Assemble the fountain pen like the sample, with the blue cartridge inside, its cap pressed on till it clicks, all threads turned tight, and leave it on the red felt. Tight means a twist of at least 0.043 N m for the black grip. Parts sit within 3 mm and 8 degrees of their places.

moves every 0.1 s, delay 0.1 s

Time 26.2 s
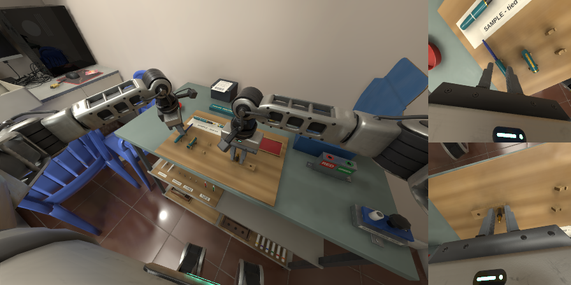C547 R521599322500600499412501547022e582543285 L469595356512597523533518407028e405554302 E514547

L496506494494451488500
L497511496496466492500
L499515498498482496500
L500511499499493498500
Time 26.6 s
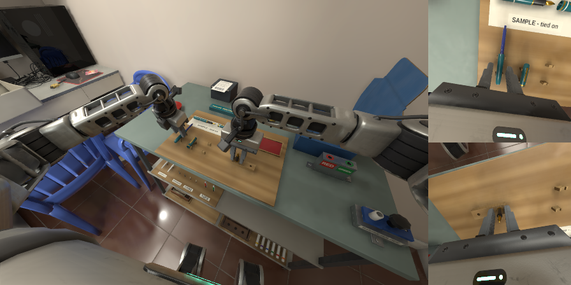C547 R521599322500600499412501547022e582543285 L467598354511597523585502448028e403558300 E514547

hold
hold
L500500500
R500500500500500500478 L500500500500500500472
hold
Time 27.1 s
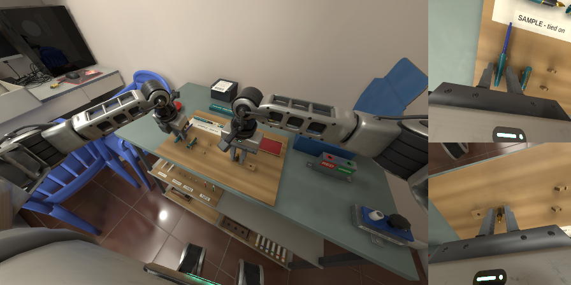C547 R521599322500600499412501547022e582543285 L467601354512597523589500454028e403559299 E514547

hold
hold
R500498500 L500498500500501500500
R501488500501500502500 L503486499500503499500
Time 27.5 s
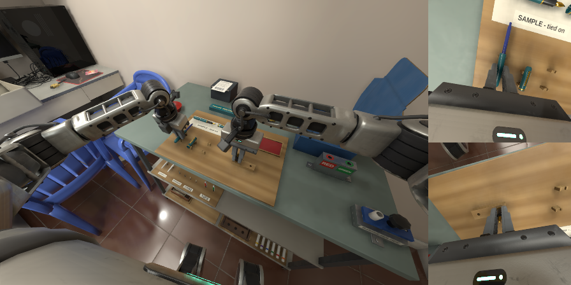C547 R521599322500600499412501547010e582543285 L467601353512597523589500454013e403559299 E514547

R503476500502499506500 L507473496501507498500
R507474499504498516500 L516473490502517496500
R509477499506497525500 L526480485503527493500
R511479499508497529500 L531487482503531492500
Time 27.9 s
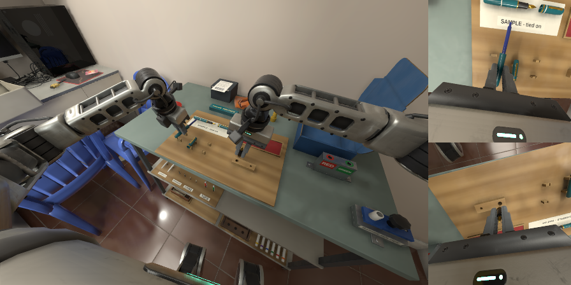C547 R523590322484599504412484545010e589541282 L472592350521595522578497438013e403557300 E514547

R512479499509497529500 L531490481504532492500e503505500
R512479499509497529500 L530491481504532492500e506507501
R512479499509497529500 L530491481503532491500
R512479499509497529500 L529490481503532491500
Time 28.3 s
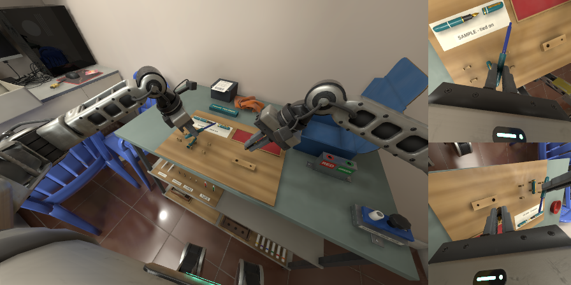C547 R528581322443581515427442536010e608548266 L486587342540591512540495408013e404558300 E514547

R513478499509497529500 L529491480503532492500
R512477499510498528500 L529491480504532492500
R509480500510499526500 L528491480504530492500
R498489502507499518500 L526491483503523494500
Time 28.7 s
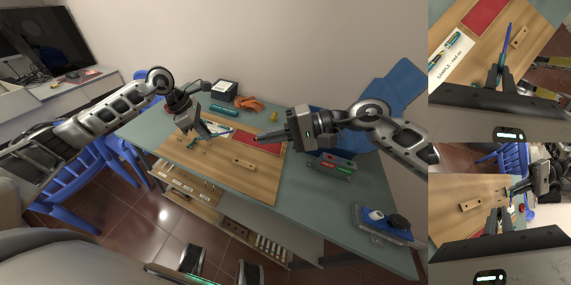C547 R533571321415548523457413523010e615556249 L498583333553585494492497400013e409560303 E514547

R488499504503499509500 L523492488501514496500
R489502503501500504500 L514495494500507498500
hold
R499500500
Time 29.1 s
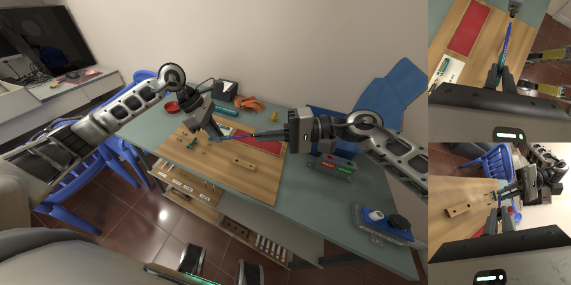C547 R530570322409534524469407518010e614563246 L506580329555582485474500404013e416561306 E514547

hold
R499500500
R496500500
R492499501
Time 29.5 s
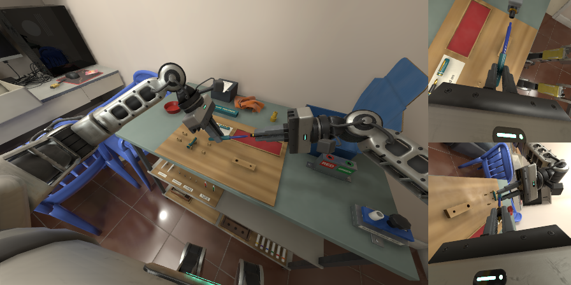C547 R529570322409535524469407518010e613563247 L506580329555582485474500404013e416561306 E514547

R489501503
R488504504
R486506503
R483507503
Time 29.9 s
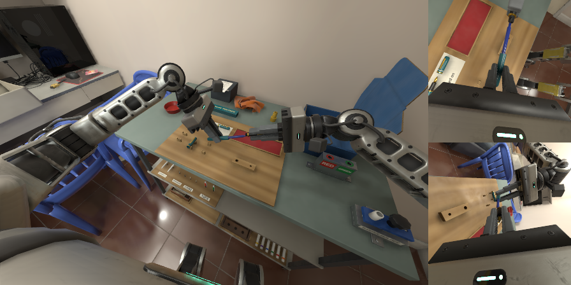C547 R526570324409535524469407518010e612563249 L505580329554583485474499403013e416561306 E514547

R483507504
R483506504
R483506504
R484506504
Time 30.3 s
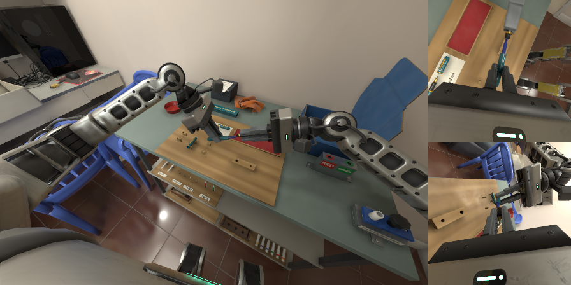C547 R520572325409535524469407518010e609565252 L505581329554583485474500403013e416561306 E514547

R485506503
R486506503
R487505503
R489504502
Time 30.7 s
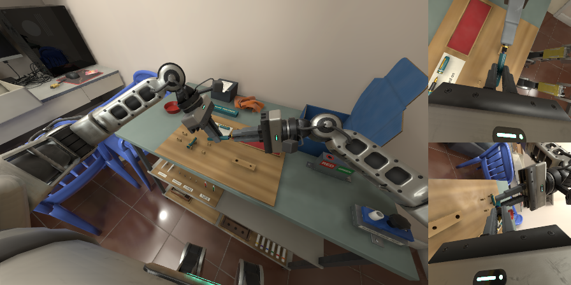C547 R515574327409535524469407518010e606566255 L505581329554583485474500403013e416561306 E514547

R490503501
R493502500500500501500
R501499498
R508497496
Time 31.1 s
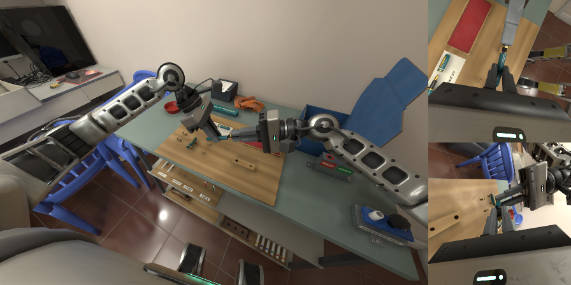C547 R515574327410535525469407518010e606566255 L504581330554583485474499403013e415561306 E514547

R507500497
R505502499
R502502499
hold
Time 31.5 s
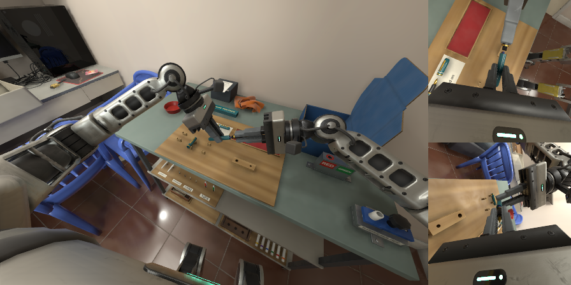C547 R517574326409534524469407518010e607567253 L506580329555582485474500404013e416561306 E514547

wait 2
R500500501
R499501501
R497501501
R496501501
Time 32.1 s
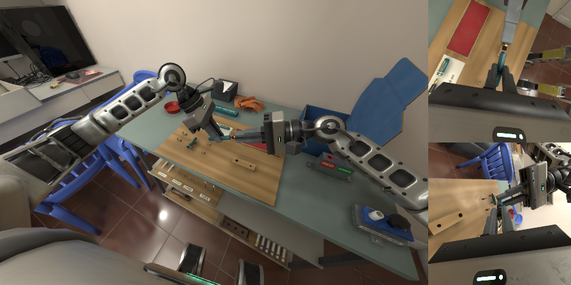C547 R517575326409534524469407518010e607567253 L506580329555582485474500404013e416561306 E514547

R496501501
R496502501
R497502501
R498501501
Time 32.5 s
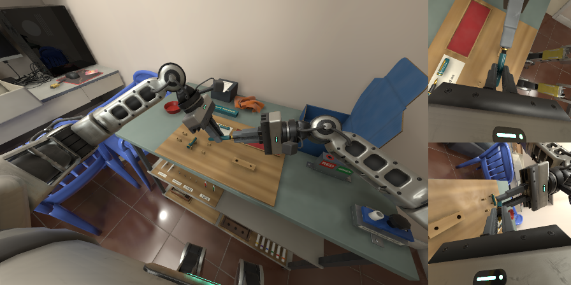C547 R515575326409534524469407518010e606567254 L506580329555582485474500404013e416561306 E514547

hold
R499501500
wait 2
R498501500493503502500
R497501500483506504500
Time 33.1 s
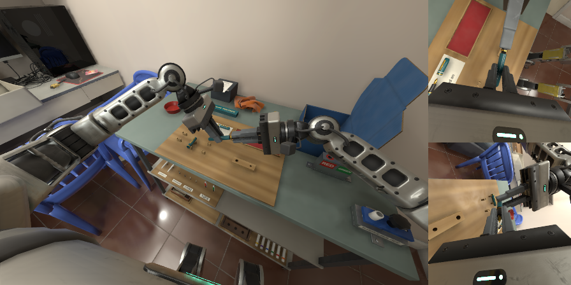C547 R515576326409534525470406518010e606567254 L506580329555582485474500403013e416561306 E514547

R498501500469511507500
R498500500456516511500
R498500500450519513500e505488504
R498500500449519513500
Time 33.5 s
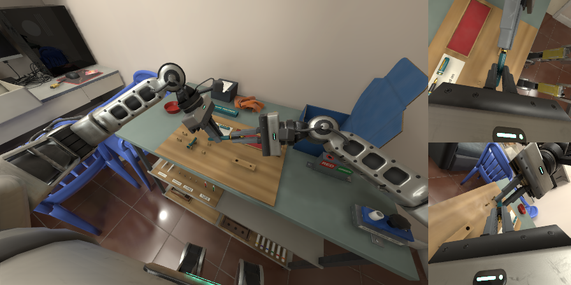C547 R515576326409534524486421559010e607565255 L506580329555582485474500403013e416561306 E514547

R499501500449519513500
R499501500448520513500
R499501500448520513500
R498500500449519513500
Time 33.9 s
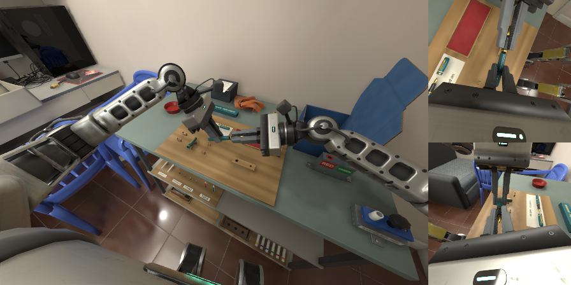C547 R515576326409534525520484597010e609561256 L506580329555582485474500403013e416561306 E514547

R498500500449519513500e504484506
R499500500448519513500
R499500500448519513500
R499501500449520513500
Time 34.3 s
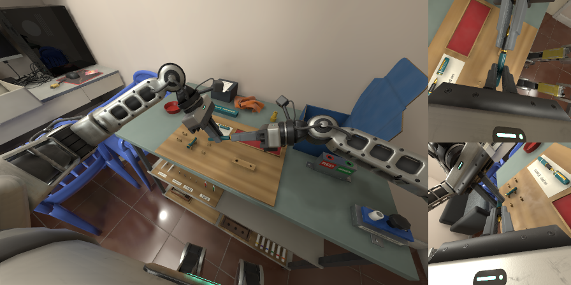C547 R515576326409534524541558571010e611555258 L506580329555582485474500404013e416561306 E514547

R499500500449520513500
R499500499448519513500
R498500500448519513500
R498500500449519513500
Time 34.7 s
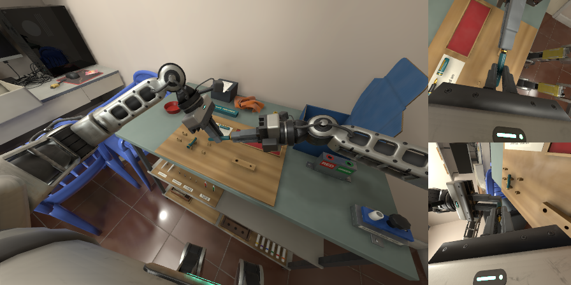C547 R515576326409534524535594498010e612549260 L506580329555582485474500404013e416561306 E514547

R498500500449519513500e500481507
R499500500448519513500
R499500500448519513500
R499500500449520513500
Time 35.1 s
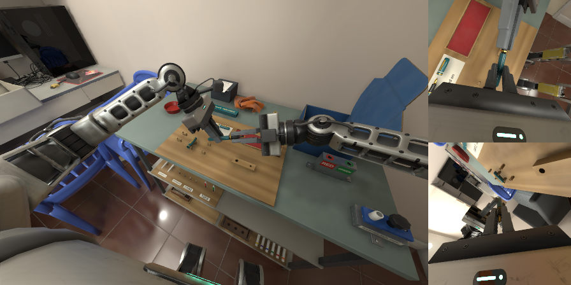C547 R515576327409534524506568427010e613541262 L506580329555582485474500404013e416561306 E514547

R498500500449520513500
R498500500449519513500
R499500500449519513500
R499500500448519513500
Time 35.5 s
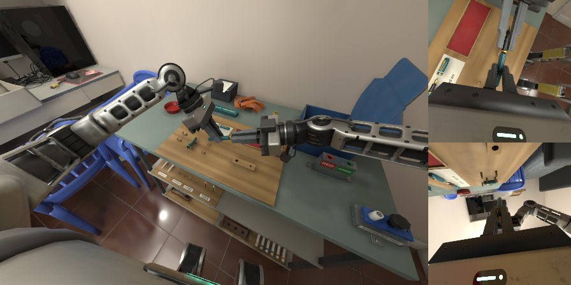C547 R515576326409534525473498404010e612534264 L506580329555582485474500404013e416561306 E514547

R499500500448519513500
R499500500449519513500
R499500500449519513500
R499500500449519513500
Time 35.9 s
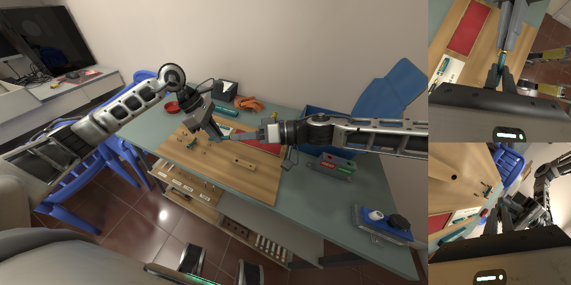C547 R515576326409534525458428444010e611527266 L506580329555582485474500403013e416561306 E514547

R499500500450519513500
R499500500453518512500
R499500500470511507500
hold
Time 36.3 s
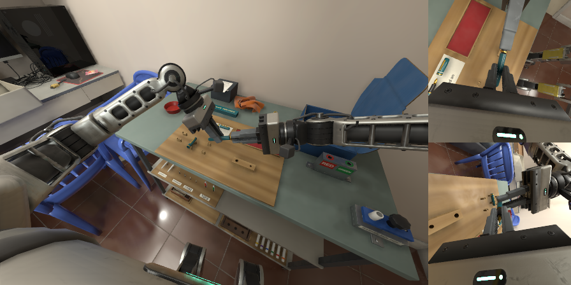C547 R515576326409534525470407520010e608520268 L506580329555582485474500403013e416561306 E514547

hold
hold
R499501500500500500510
hold
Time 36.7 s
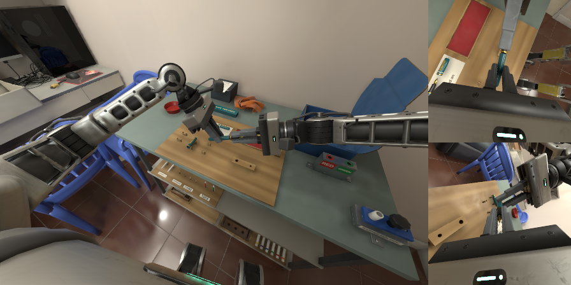C547 R515576326409535525473408530010e607519269 L506580329555582485474500403013e416561306 E514547

hold
hold
R500499500513495497500
R500499500534487491500
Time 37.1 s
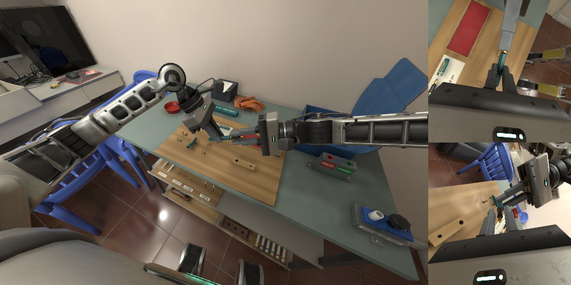C547 R514576326409535525473408530020e607519269 L506580329555582485474500404013e416561306 E514547

R500500500549481487500
R500500500554480486500
R501500501554480486500
R500500500554479486500
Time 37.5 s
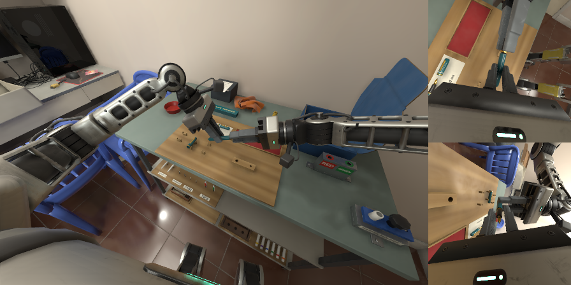C547 R514576326409535525458417463020e610525267 L506580329555582485474500404013e416561306 E514547

R500500500554479486500
R500500500553480486500
R500500500553480487500
R500500500554479487500
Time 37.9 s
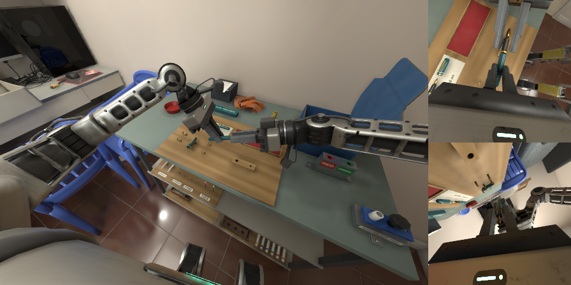C547 R514576326410535525468482407020e612532265 L506580329555582485474500404013e416561306 E514547

R500500500554480486500
R500500500554480486500
R500500500554480486500
R501501500554480486500
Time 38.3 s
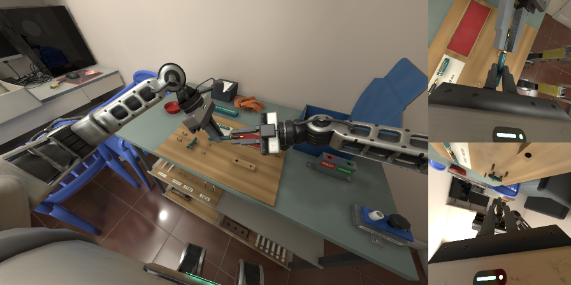C547 R514576326409534524501560420020e613540262 L506580329555582485474500404013e416561306 E514547

R500500500554480486500
R500500500553479486500
R499500500553479486500
R499500500554480486500
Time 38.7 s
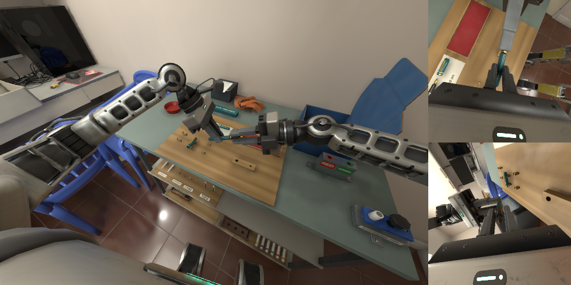C547 R514576326409535524534594493020e612548260 L506580329555582485474500404013e416561306 E514547

R500500499554480487500
R500500500554479487500
R500500500554479486500
R500500500554480486500
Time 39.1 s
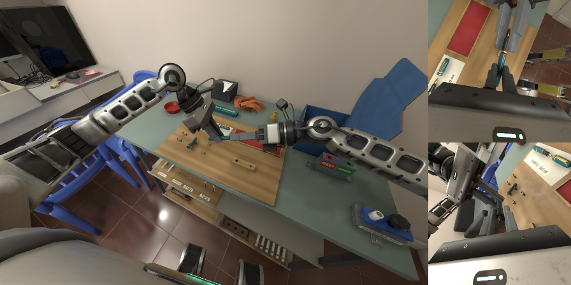C547 R514576326409534524539549578020e610557257 L506580329555582485474500404013e416561306 E514547

R500500500554480486500e496511497
R500500500554479486500
R500500500542484489500
R500500500520492495500
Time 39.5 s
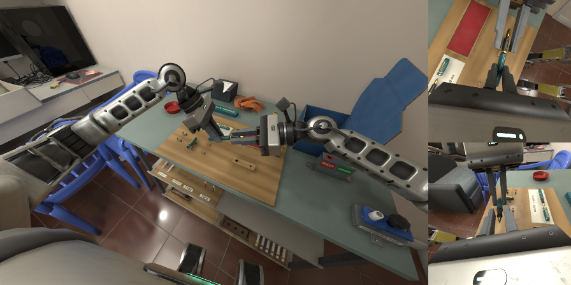C547 R514576326409535524518479596020e609561256 L506580329555582485474500404013e416561306 E514547

R500499500505498499500
R500500500
hold
hold
R500500500500500500480
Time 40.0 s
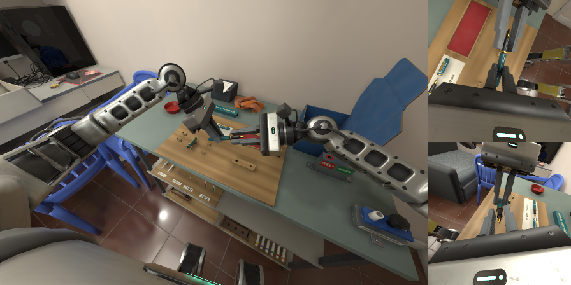C547 R514576326409535524510461592020e608562256 L506580329555582485474500404013e416561306 E514547

hold
hold
hold
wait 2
R500500500497502501500
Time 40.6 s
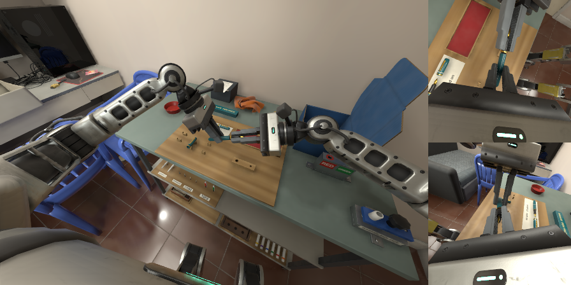C547 R514576326409535524510461592010e608562256 L506580329555582485474500404013e416561306 E514547

R500500500479508505500
R500500500461515510500
R500500500452518513500
R500500500450519513500e505486504
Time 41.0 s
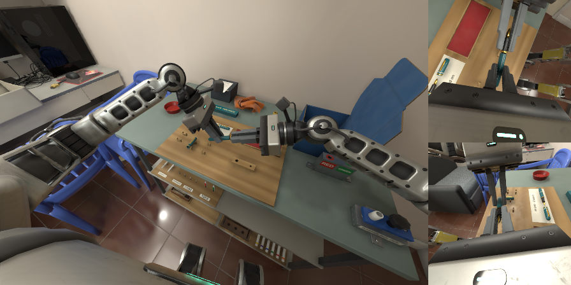C547 R514576326409534525526500596010e609560257 L506580329555582485473500404013e416561306 E514547

R500500500450519513500
R500500500450519513500
R500500500450519512500
R500500500450519512500
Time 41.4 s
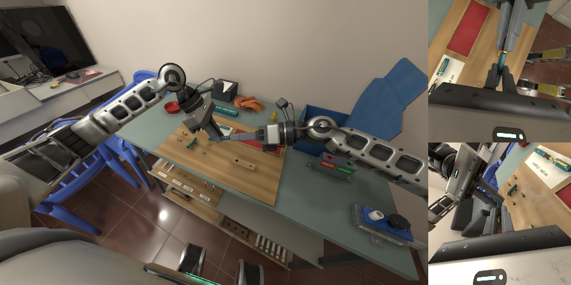C547 R514576326409534525542570558010e611555258 L506580329555582485473500404013e416561306 E514547

R500500500450519513500
R500500499450519513500
R500500500450519513500e502481506
R500500500450518513500
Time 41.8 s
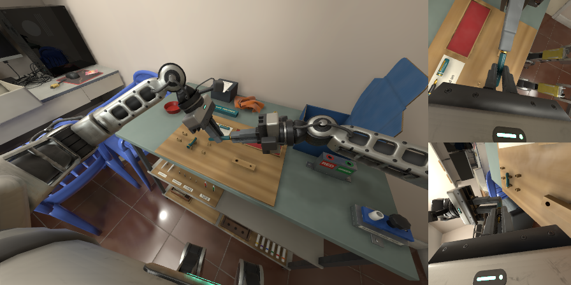C547 R514576326409534525531594483010e612549260 L506580329555582484473500404013e416561306 E514547

R500500500450518512500
R500500500450519512500
R500500499450519513500
R500500499450518513500
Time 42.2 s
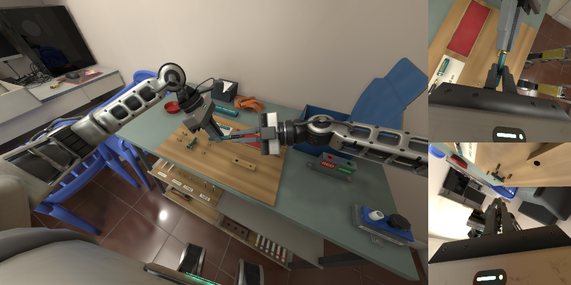C547 R514576327409534525495550413010e613539262 L506580329555582485474500404013e416561306 E514547

R500500500451518512500
R500500500451518512500
R500500500450519513500
R500500500450519513500
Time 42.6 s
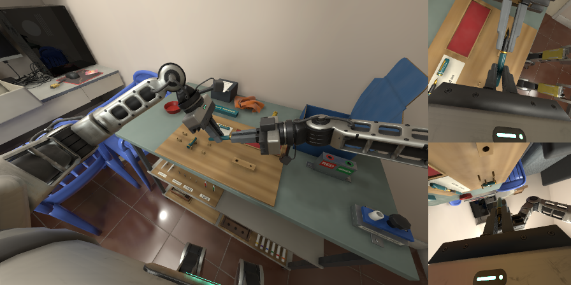C547 R514576327409534525469485406010e612534264 L506580329555582485474500404013e416561306 E514547

R500500499450518513500
R500500499450518513500
R500500500450518513500
R500499500451518512500
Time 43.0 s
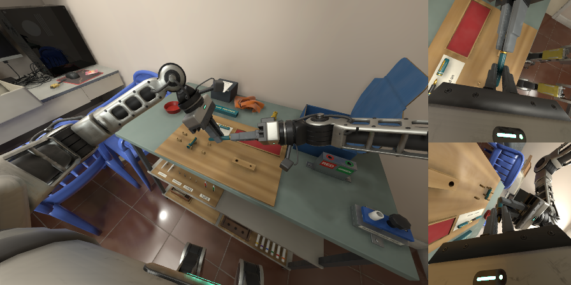C547 R514576326409534525458421455010e610527266 L506580329555582485474500404013e416561306 E514547

R501499500451519512500
R500500500454518512500
R501500500471511508500
R501500500
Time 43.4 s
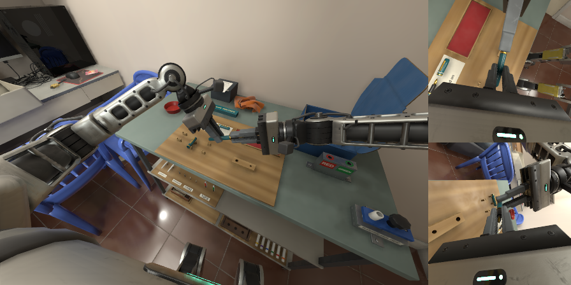C547 R514576327409534525472408526010e608521269 L506580329555582485474500404013e416561306 E514547

R501500500499500500500
hold
R500500500500500500510
hold
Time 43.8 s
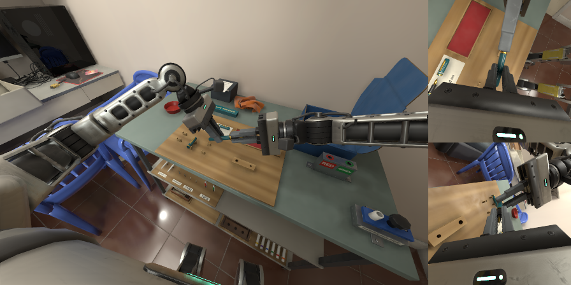C547 R514576327409535525473408529012e607520269 L506580329555582485474500403013e416561306 E514547

hold
hold
R500500500504498499500
R500500500523491494500
R500500500543484489500
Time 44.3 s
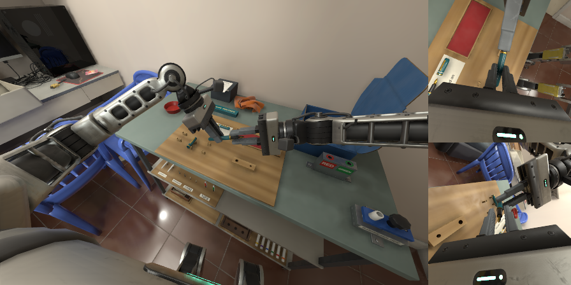C547 R514576327409535524471407523020e608521269 L506580329555582485474500404013e416561306 E514547

R500500499552480487500
R501500500554480486500
R500500500554480486500
R500500500554480486500
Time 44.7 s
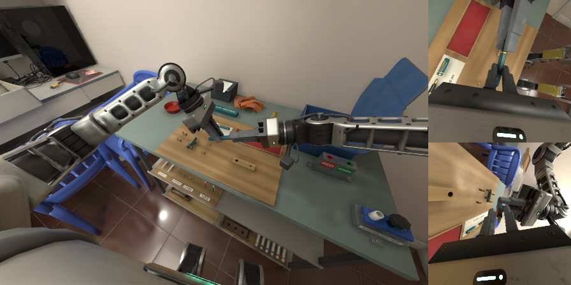C547 R514576326409534525458422453020e610526267 L506580329555582485474500404013e416561306 E514547

R500500500553479486500
R500500500553480486500
R500500500554480486500
R500500500554479486500
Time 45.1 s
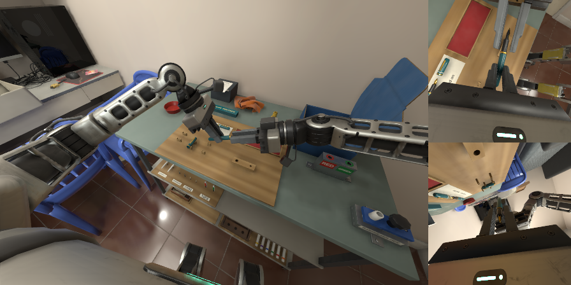C547 R514576326409535525471492405020e612533264 L506580329555582485474500404013e416561306 E514547

R500500500554479486500
R500500500554480486500
R500500500554480487500
R500500500553480487500
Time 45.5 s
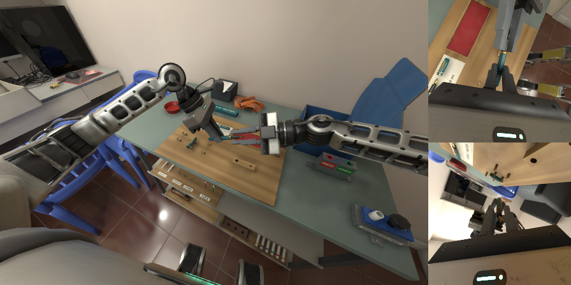C547 R514576326409535525506568427020e613541262 L506580329555582485474500404013e416561306 E514547

R500500500553480486500
R500499500554480486500
R500500500554479486500
R500500500554479486500
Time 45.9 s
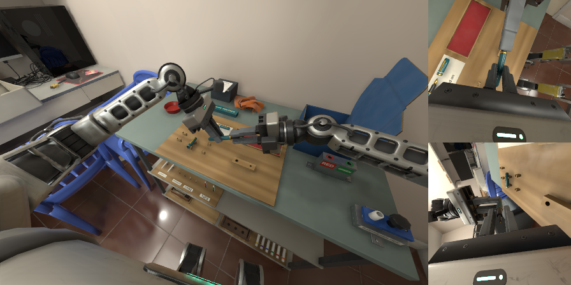C547 R514576326409534525536593503020e612549260 L506580329555582485474500404013e416561306 E514547

R499500500554480486500
R499500500554480486500
R500500500554479486500
R500500500554479486500
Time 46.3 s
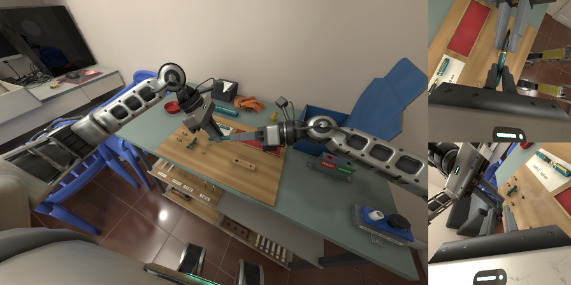C547 R514576326410535525540549577020e610556258 L506580329555582485474500404013e416561306 E514547

R500500500554480487500
R500500500550481488500e496510497
R500500500531488492500
R500500500511496497500
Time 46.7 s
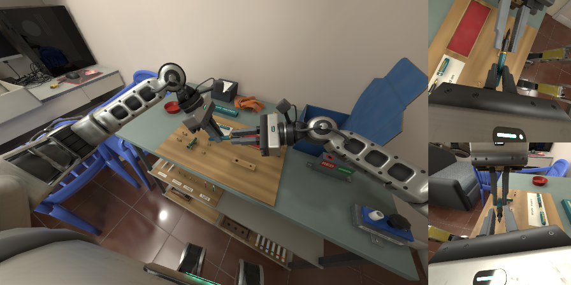C547 R514576326409534525515471595020e608562256 L506580329555582485474500404013e416561306 E514547

R500500500502499499500
R500500500
R500500500500500500480
hold
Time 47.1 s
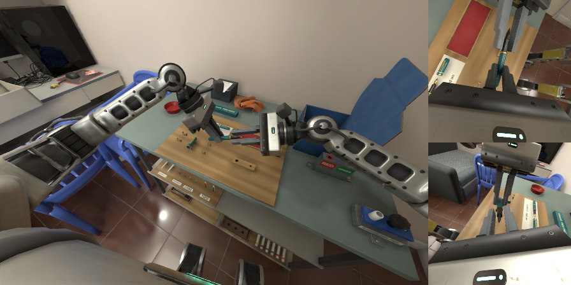C547 R514576326409535524510461592020e608562256 L506580329555582485474500404013e416561306 E514547

hold
hold
R500500500496502501500
R500500500479508506500
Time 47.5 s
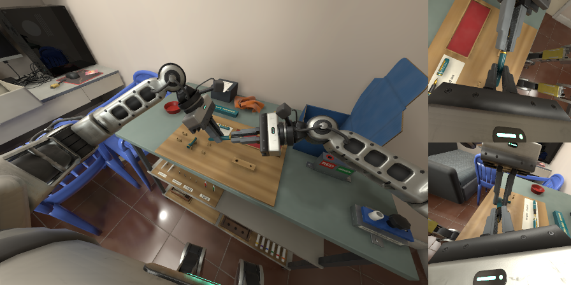C547 R514576326409535524510462592010e608562256 L506580329555582485474500404013e416561306 E514547

R500500500461515510500
R500500500452518512500
R500500500450519513500
R500500500450519513500
